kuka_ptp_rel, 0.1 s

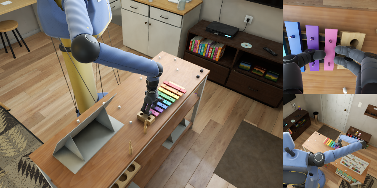R joints 89 66 -124 107 -57 -11 -115, 593 -507 42, -1 -1 -100, -45 -89 1, 20, tips 0 -22 158, 15 21 160, -15 21 160. Torso joints 862. Base. Camera 701 -1465 1131, -13 71 -70, 98 18 1

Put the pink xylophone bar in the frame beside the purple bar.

PTP_REL {A1 0.08, A2 0.06, A3 0.04, A4 0.09, A5 -0.11, A6 0.01, A7 0.03}
GRIP(18.5)
SET_thumb({thumb_x 0.0, thumb_y -2.5, thumb_z 1.0})
SET_index({index_x 0.0, index_y 2.0, index_z 0.5})
SET_middle({middle_x 0.0, middle_y 3.0, middle_z 1.0})
